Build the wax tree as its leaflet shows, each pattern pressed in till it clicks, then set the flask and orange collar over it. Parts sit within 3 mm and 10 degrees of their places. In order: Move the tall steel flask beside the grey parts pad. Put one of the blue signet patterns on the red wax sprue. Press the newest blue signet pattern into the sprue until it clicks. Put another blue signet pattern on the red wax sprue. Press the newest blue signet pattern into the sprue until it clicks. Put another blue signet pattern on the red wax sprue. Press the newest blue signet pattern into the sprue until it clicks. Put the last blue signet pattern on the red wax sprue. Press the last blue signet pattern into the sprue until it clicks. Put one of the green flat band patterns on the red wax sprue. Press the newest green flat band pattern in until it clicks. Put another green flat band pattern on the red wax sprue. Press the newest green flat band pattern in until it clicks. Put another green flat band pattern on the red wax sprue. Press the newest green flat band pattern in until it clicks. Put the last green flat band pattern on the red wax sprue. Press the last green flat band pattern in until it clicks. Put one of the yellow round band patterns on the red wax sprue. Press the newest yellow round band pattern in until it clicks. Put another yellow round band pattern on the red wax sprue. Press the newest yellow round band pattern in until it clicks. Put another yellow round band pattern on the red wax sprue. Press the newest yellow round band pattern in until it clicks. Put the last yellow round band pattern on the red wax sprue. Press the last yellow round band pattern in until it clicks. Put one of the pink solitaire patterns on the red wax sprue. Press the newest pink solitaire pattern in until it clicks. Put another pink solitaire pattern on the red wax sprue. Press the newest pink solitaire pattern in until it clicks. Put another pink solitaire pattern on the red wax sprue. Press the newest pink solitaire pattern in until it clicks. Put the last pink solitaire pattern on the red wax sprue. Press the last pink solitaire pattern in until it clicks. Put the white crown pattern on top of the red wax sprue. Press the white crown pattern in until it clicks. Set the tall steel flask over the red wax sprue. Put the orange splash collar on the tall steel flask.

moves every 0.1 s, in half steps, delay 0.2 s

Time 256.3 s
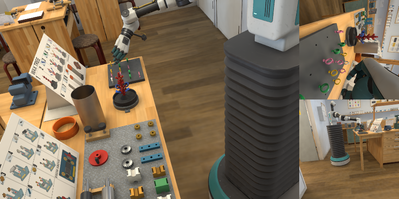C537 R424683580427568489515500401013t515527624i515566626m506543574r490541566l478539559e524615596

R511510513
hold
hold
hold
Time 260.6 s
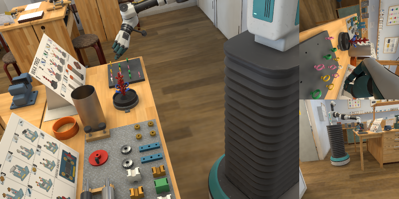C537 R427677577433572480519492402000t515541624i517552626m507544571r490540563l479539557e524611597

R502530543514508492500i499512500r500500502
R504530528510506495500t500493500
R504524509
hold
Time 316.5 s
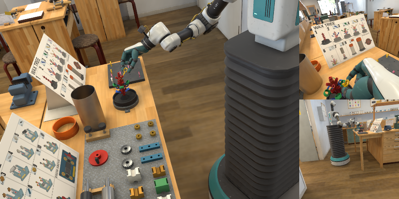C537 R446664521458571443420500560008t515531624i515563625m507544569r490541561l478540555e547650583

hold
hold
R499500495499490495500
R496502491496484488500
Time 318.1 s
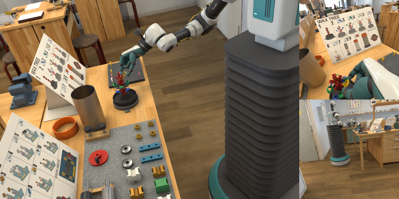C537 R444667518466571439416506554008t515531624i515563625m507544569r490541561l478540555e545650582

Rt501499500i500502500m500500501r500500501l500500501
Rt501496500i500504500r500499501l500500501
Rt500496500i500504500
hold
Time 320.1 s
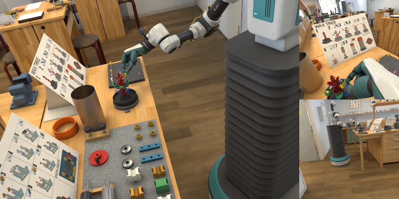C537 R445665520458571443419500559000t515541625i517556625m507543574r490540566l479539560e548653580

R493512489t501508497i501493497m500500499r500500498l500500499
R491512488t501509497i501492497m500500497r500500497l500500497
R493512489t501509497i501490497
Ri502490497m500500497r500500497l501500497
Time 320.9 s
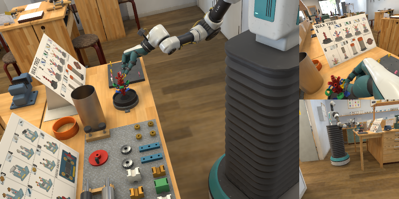C537 R445665519457571444420499560000t515542624i516554626m507543569r491540561l479539555e548655576

R508486510t502512496i502488496m500501500r500501500
R512478514t501500499i500498498m500500503r500500502l500500502
R508480526503508499500t501486501i498511500m500500506r500500504
R495490546509520496500t501483500i499514500m500500506r500500504l501498503
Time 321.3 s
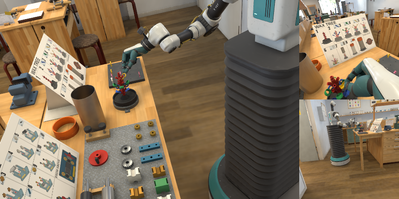C537 R446664521458571443420500559000t514545624i517553626m507544568r490541560l479540554e547652581

R474506566517534491500i499512501m500499503r500501503l501498503
R450522582524544487500i499506500m500500502r500500502
R435536589524552479500t500497500r500500502l500500501
R431540591523552474500r500499501l500501501
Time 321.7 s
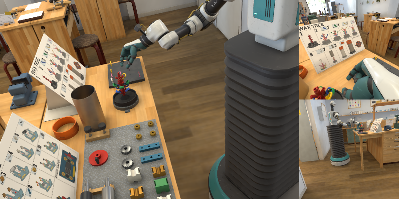C537 R441665536452578461434497575012t515528624i515566626m507543574r490541565l479538558e543648583

R432540590519550469500
R434538586514544469500
R440536581510540468500
R447530573507534469500
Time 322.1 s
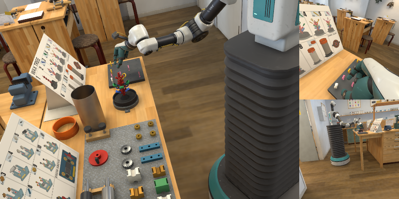C537 R427674555460591487463497593014t515526624i515567625m507544575r490540566l479539559e529652566

R455528564506528471500
R465524551504520477500
R476522537501514482500
R487520522502508489500
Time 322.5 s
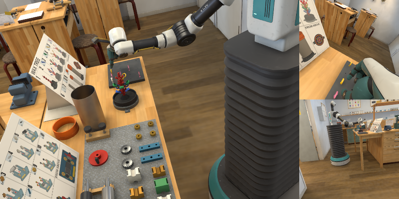C537 R418680569476597496480499598014t515526624i515567625m507544575r490540566l479539559e517647556

R497518510500504496500
R502512501
hold
hold
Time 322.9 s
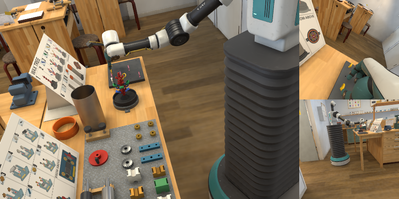C537 R416685573483599497486500599014t515526624i515567625m507544575r490540566l479539559e510642549

hold
hold
hold
R504494500
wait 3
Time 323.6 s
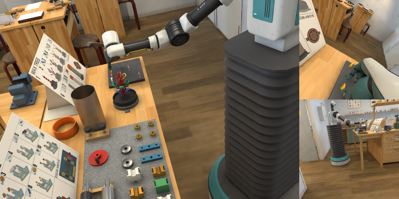C537 R416685573483598497485500599014t515526624i515567625m507544575r490540566l479539559e510642549

R504510500
R504522500
R504526500
R504522500
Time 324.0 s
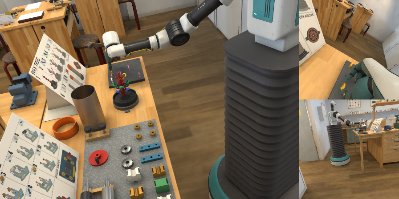C537 R416688573483598497485500599014t515526624i515567625m507544575r490540566l479539559e510642548

R503516499t500507499i501493499m500500499r500500499
R503508499t500501500i500499500r500500501
R503500499t500510498i501491498m500500498r500500499l500500499
Rt500499501i500502501m499500500r500500501l500500501
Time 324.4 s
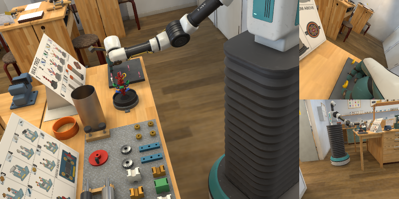C537 R416692573483598497485500599009t515529624i516563625m507544574r490540566l479539559e510642547

Rt500498501
Ri499503501m500500501l500500501
hold
hold
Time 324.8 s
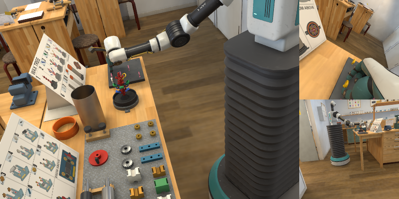C537 R416693573483598497485500599011t515528625i515565626m506544574r490540566l479539560e510642547

R505496499
Rt500506500i501493500
hold
Rt500506500i501492500
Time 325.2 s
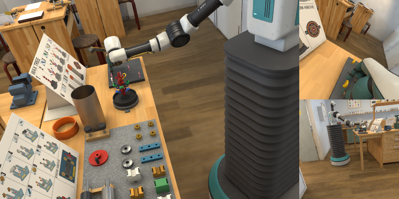C537 R416693573483598497485500599010t515529625i515565626m507544574r490540566l479539560e510643547

Rt500505498i501494498r500500499l500500499
Rt501506498i501493498m500500497r500500497l500500498
Rl501500497
Ri501495498m500500497r500500497
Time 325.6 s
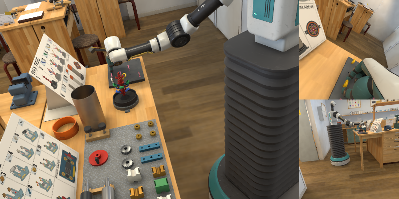C537 R416693573483598497485500599008t515530625i515562626m507544574r490540566l478539559e510643547

Rm500500497r500500497l501501498
hold
hold
R505490499i500495499m500500499r499501499l500500499
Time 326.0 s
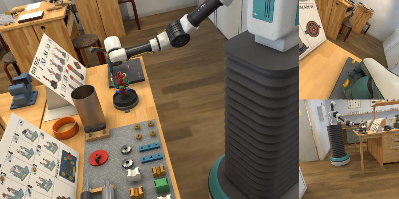C537 R416693573483598497485500599008t515530625i516562626m507544569r490540562l479540556e510643547

R505480499
R505470499
R509458493
R514448485503496499500
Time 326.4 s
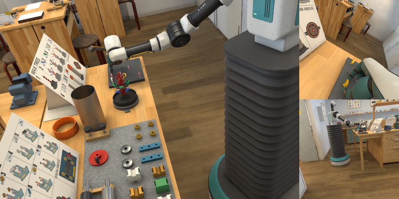C537 R416690573483598497486500599008t515531625i515562626m507544569r490541561l479540555e510643548

R525442466510480499500
R535444449516462496500
R543448440523448493500
R544452438526442492500
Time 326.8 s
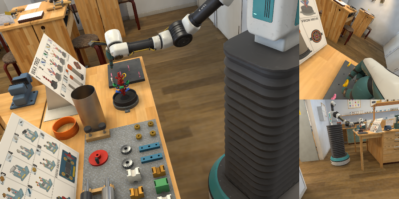C537 R420681568483599500476496597008t515531625i515562626m507544569r490541561l479540555e513645551

R543456437526440492500
R540460438526440492500
R540462438526438492500
R539466439526438492500
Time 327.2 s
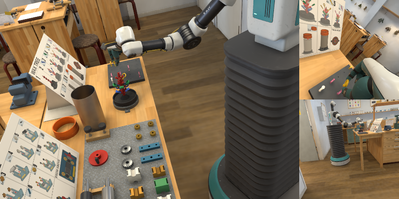C537 R428671556486598512440482577008t515531625i515562626m507544569r490541561l479540555e523652555

R537468438525440494500
R537470438525440494500
R537472438526440492500
R537472438526440492500
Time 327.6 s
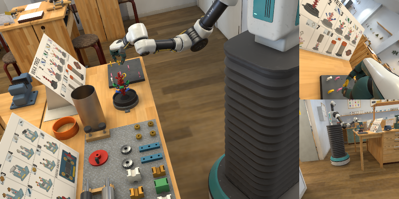C537 R436665544483596524412474540008t515531625i515562626m507544569r490541561l479540555e530657557

R536474436526438492500
R536476436526438492500
R535478435526438495500
R533482434525440494500
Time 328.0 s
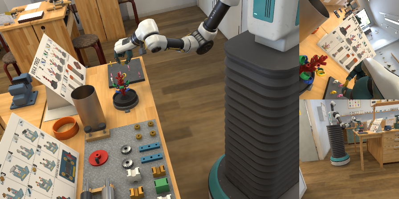C537 R443659532475591533403476494008t515531625i515562626m507544569r490541561l479540555e536661554

R531486432526440492500
R529488429526440492500
R523498427525442494500
R517508429525444494500
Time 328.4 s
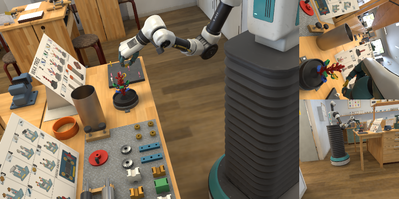C537 R449656518464586536415486450008t515531625i515562626m507544569r490541561l479540555e540664547

R506522440519456495500
R494532456512470496500
R487532478505486499500
R489522496
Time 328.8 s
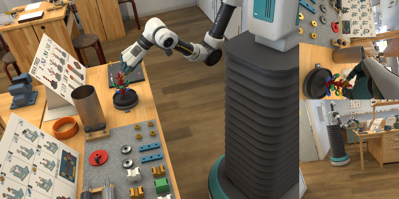C537 R450660504455582535439500421008t515531625i515562626m507544569r490541561l479540555e542666534

R495510501500500500500
hold
hold
hold
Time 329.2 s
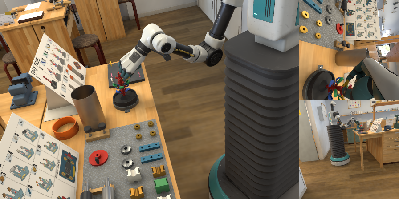C537 R448664504454582535440500420008t515531625i515562626m507544569r490541561l479540555e542666534

hold
R498500503498496499500
R494502506497492498500
R493502508
R495504504497498501500
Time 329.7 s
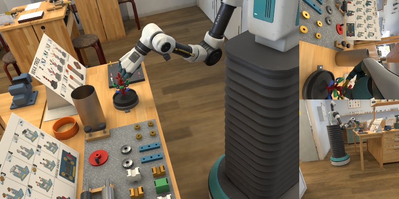C537 R447664504454583533442500418008t515531625i515562626m507544569r490541561l479540555e541666538

R496504502
R497504501
R496502502
R496502502
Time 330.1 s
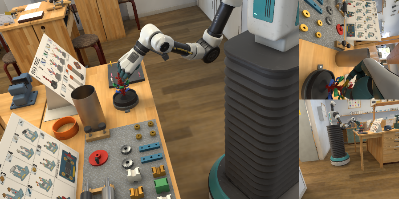C537 R446665505453583531443499418008t515531625i515562626m507544569r490541561l479540555e540665541

R499500502
hold
hold
R501500498t500507498i501493498
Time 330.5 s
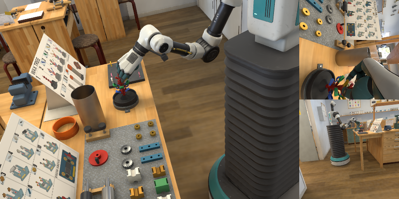C537 R445666506454583531443499418008t515531625i515562626m507544569r490541561l479540555e540665542

R500502500
Rt500502499i500498499
R500498500t500498500i500502500
Rt500496500i499504500
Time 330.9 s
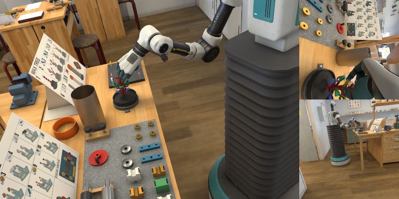C537 R445667506453583531443499418007t515531624i515562626m507544569r490541561l479540555e540665542

Rt500495500i499505500
Rt500495500i500506500m500500502r500500502l500500502
Rt500498500i500503500m500499503l500499502
Rm500499504r500500503l500499503
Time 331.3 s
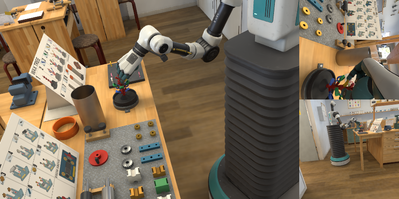C537 R445667506453583531443499418015t515526624i515567626m507544569r490541561l479540556e540665542

R504494498l500500502
R510488492502502501500i500499500m499500502r500500502
R516480484504504500500t500505500i500494500m499501502r500500502l501500501
R518478483504504500500
R513482487502504501500t500505500i500493500
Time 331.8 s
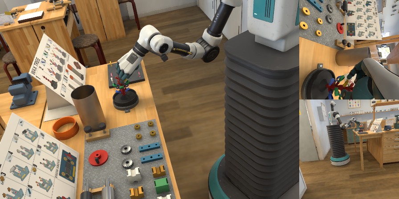C537 R446666505453582532442499418015t515525624i515568626m506543573r490541565l478539559e541666538

Rt500504500i501493500
Rt500504500i501493500
R502500501t500504500i501493500
Rt500504500i501493499
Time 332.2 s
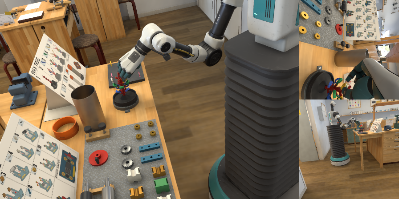C537 R448663503454582534440500420006t515531624i515561626m506544574r490541566l479539559e541666535

R501500498t500504500i501494499
Rt499504500
R497500501t500505500
R495504504t500505500
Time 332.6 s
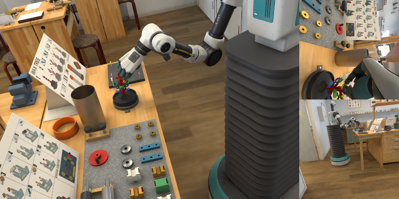C537 R448664503454582534440500420000t515536624i517552625m506544574r490541566l479539559e542666535

R494506506t500505500
R494508506t500504499i500496499
R493512508t501507497i501492497m500500498r500500498l500500498
R490514508m501500497r500500497
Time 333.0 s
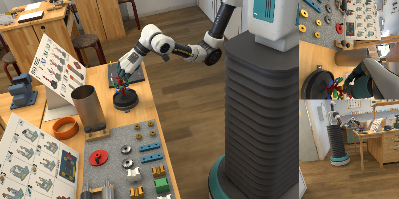C537 R447664504454582534441499420000t515540625i517552626m506544574r490541566l479539559e541666537

Rl501500497
Rm500500497r500500497
hold
Rm500500497r500501498l500501498
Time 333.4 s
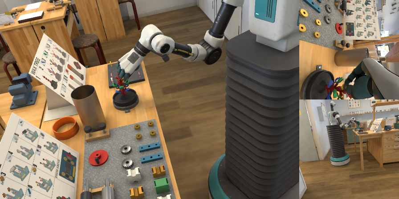C537 R446665504453582533441499420000t515539624i517551625m507544571r490540563l479539557e541666538

hold
R498506503
R505496499m500500501r500500501l500500501
R511486493t500505498i501494498
R516474489t500497500i500502500m500499503r500500502l500500502
R518458490503498499500t499487501i498514501m500499505r500499503
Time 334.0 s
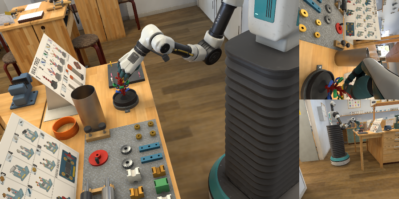C537 R447665504454582534441499420000t515540624i517552626m506544568r490541561l479540555e541666537

R514442497505492496500t500486501i498516500r500499503l500500502
R502442515511480490500r500499503
R490456536516468481500r500500502l500500502
R481474554518462478500
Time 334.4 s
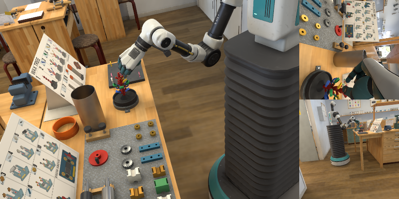C537 R449657503454582534442502418005t515532624i516561626m506543573r490540564l478540557e538665533

R480486560514460476500
R480500565511460474500l501499501
R478508568507460474500
R472520577501460475500
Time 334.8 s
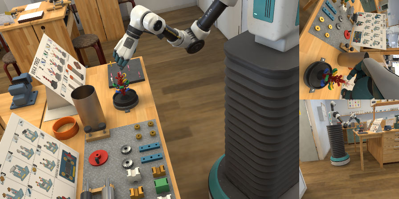C537 R446652512457584533466518408013t515527625i515566625m507543574r490540566l478540559e524653554

R468532588494462475500
R463544597486466477500
R463556599479472485500
R468566593474480493500
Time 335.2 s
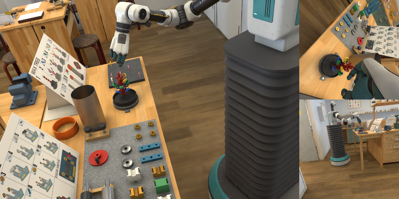C537 R440658530466592522501523403013t515527625i515567625m507543574r490540566l479539560e518629582

R474576582474488501500
R481578563478494505500
R490574540484498507500
R495560520
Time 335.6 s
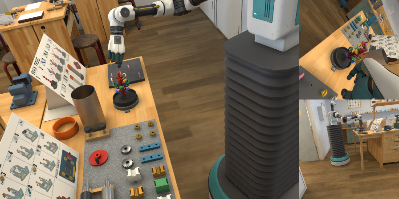C537 R433673548469595501514505401013t515527625i515567625m507543574r490540566l479539560e520624587

R499542506496500502500
R501524498
hold
hold
